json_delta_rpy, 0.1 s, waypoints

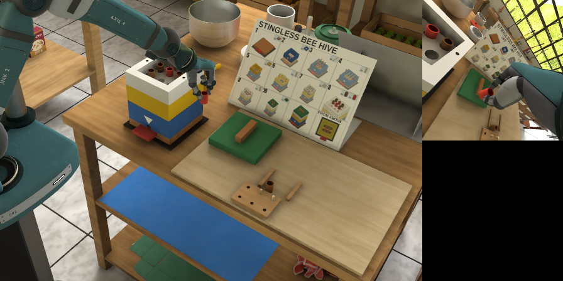R 263 548 232, 15 2 -99, 19 98 5, 8, tips 15 31 124, 16 63 126, 7 44 63. Base. Camera 904 -393 1053, -41 63 -66, 82 57 4

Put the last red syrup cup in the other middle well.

{"arm": {"position": {"x": -95.0, "y": 17.1, "z": 32.7}, "rotation": {"roll": -0.3, "pitch": 0.2, "yaw": 9.1}, "grip": 0.00, "thumb": {"thumb_x": 0.9, "thumb_y": 8.6, "thumb_z": -2.1}, "index": {"index_x": 1.0, "index_y": -8.5, "index_z": -2.2}, "middle": {"middle_x": 0.0, "middle_y": 0.1, "middle_z": 0.0}}, "base": {"forward": -0.4, "left": 0.0, "turn_left": 0.0}}
